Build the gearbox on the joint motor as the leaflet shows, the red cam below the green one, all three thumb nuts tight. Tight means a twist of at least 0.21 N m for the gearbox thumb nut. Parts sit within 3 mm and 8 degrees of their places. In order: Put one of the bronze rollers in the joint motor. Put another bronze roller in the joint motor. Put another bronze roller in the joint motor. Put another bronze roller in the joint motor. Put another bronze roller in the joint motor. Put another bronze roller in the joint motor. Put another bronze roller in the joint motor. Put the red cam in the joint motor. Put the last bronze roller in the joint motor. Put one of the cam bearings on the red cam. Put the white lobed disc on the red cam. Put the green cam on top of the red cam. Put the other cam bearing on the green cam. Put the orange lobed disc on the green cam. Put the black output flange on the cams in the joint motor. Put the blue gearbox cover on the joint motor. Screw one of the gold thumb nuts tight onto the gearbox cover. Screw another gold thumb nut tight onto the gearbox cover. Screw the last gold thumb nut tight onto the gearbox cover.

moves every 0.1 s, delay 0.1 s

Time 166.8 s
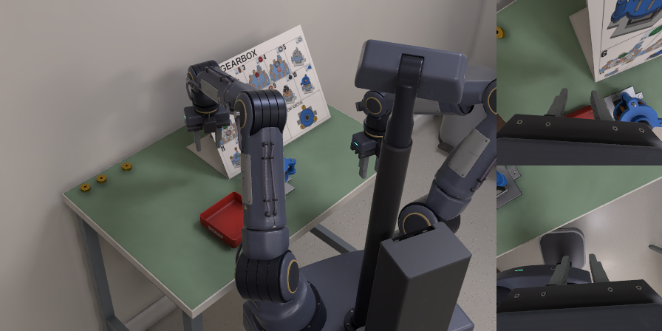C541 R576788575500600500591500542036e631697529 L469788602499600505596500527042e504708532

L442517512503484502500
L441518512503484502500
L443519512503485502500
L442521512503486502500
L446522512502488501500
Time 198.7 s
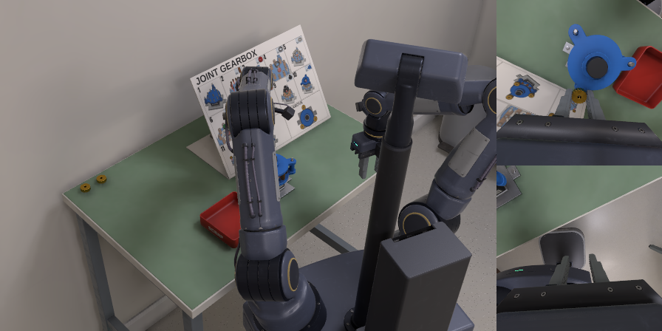C541 R576788575500600500591500542036e631697529 L504793602500600500450500413025e500706529

L501499499500547499500
L500499499500538500510
L500499498500522500508
hold
hold
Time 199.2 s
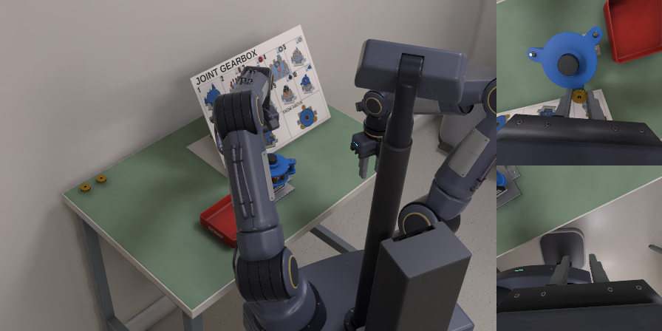C541 R576788575500600500591500542036e631697529 L504794602500600500408500462025e494707529

hold
L500500499
hold
hold
hold
L500499499500483500500
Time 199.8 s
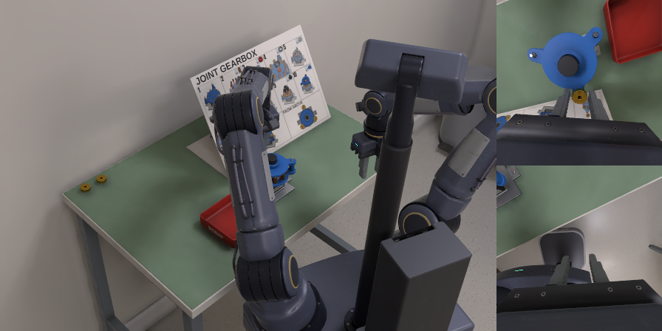C541 R576788575500600500591500542036e631697529 L504794602500600500408500461033e494707529

L500499499500464500500e512498500
L500499499500452500500
L500499499500447500500
L500499499500445500500
L500499499500444500500e518499501
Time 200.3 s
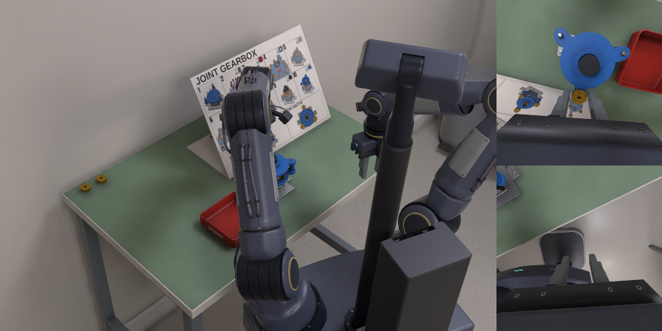C541 R577788575500600500591500542036e631697529 L504794602500600500449500414033e499706529

L500499499500443500500
L500499499500444500500
L500499499500444500500
L499499499500444500500e519501502
L499499499500444500500
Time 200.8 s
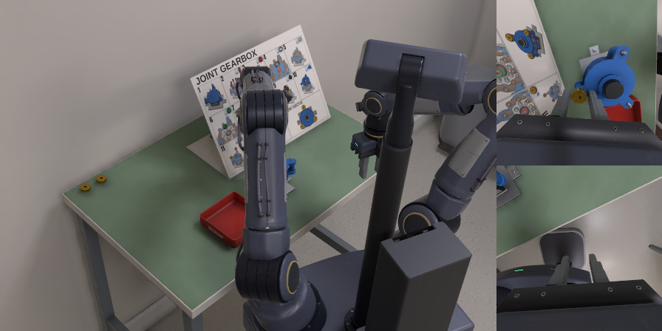C541 R576788575500600500591500542036e631697529 L504793602500600500548500412033e508706529

L500500499500445500500
L500500498500444500500
L500499498499444500500e521505503
L500499499499443500500
L500499500500443500500
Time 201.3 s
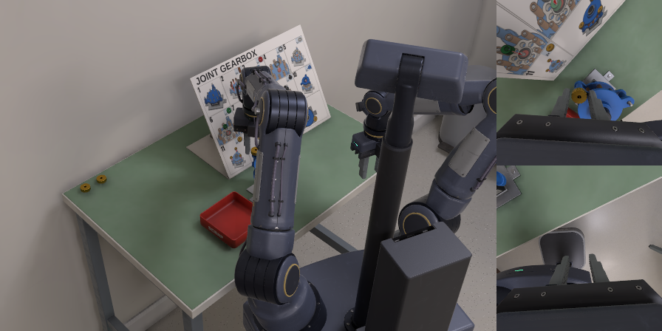C541 R576788575500600500591500542036e631697529 L504793602500600500600500495033e518707530

L499500499500443500500
L499500498500444500500e521507503
L500500499500443500500
L500499499500444501500
L500499499500444500500
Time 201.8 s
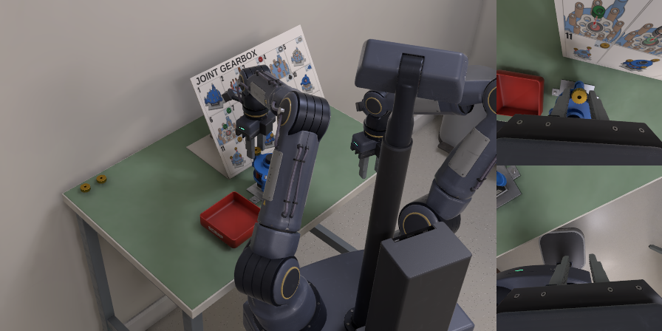C541 R577788575500600500591500542036e631697529 L504793602500600500554500584033e528710532

L500499499500446500500
L500500499500452500500e517511504
L499500499500462500467
L499499499500479500500
L499499498500493500500
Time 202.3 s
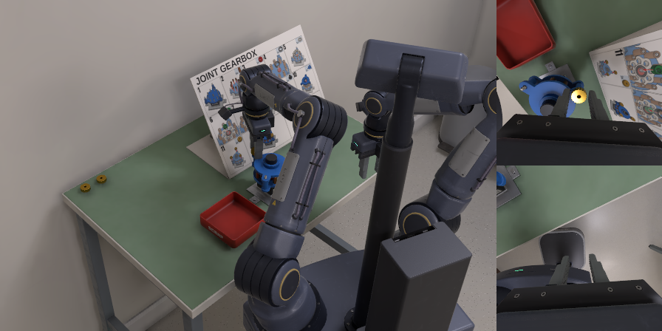C541 R577788575500600500591500542036e631697529 L504793602500600500468500595033e537715534

hold
hold
hold
hold
hold
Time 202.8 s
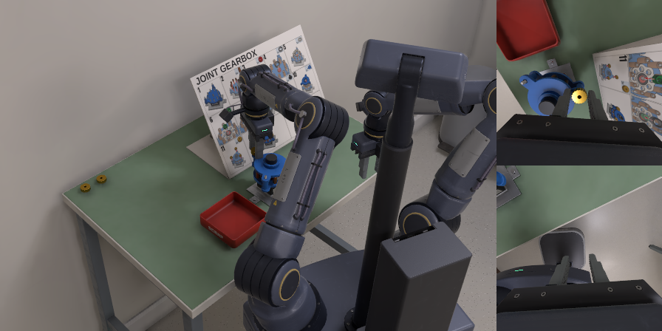C541 R577788575500600500591501542036e631697529 L504793602500600500462500592026e537716534

hold
hold
L500500499500518500500
L500500499500536500500
L500500499500548500500e486492497
L500500499500552500500
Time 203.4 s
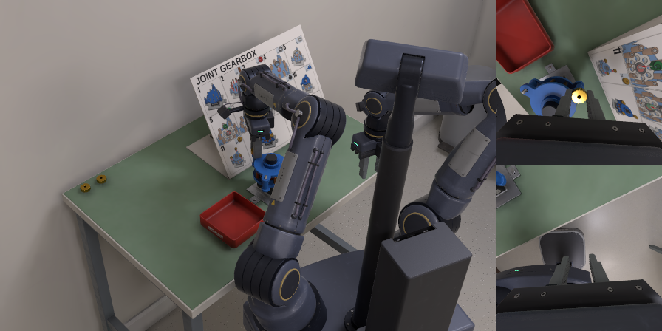C541 R577788575500600500591501542036e631697529 L504793602500600500487500599025e535714533

L500500499500555500500
L500500499500554499500e482492497
L500500499500555499500
L500500499500554499500
L500500499500555499500
